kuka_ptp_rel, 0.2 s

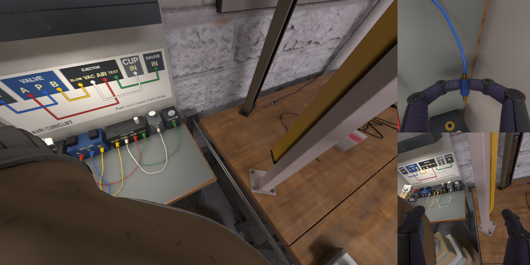R joints 80 117 -38 143 -26 47 -136, 240 -254 544, 45 78 -44, 76 -59 -27, 126, tips 0 -74 146, 0 74 147. L joints -22 20 65 88 5 -94 -92, -45 702 65, -40 24 -89, -82 35 46, 8, tips 0 13 130, 0 -11 131. Torso joints 647. Base. Head 27 51. Camera 79 35 671, 56 29 -78, 45 -89 0

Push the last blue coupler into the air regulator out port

L: PTP_REL {A1 5.61, A2 5.91, A3 2.04, A4 -12.43, A5 -4.27, A6 5.41, A7 -5.35}
L: GRIP(0.0)
L: SET_thumb({thumb_x 0.0, thumb_y -1.0, thumb_z 0.0})
L: SET_index({index_x 0.0, index_y 1.0, index_z -1.0})
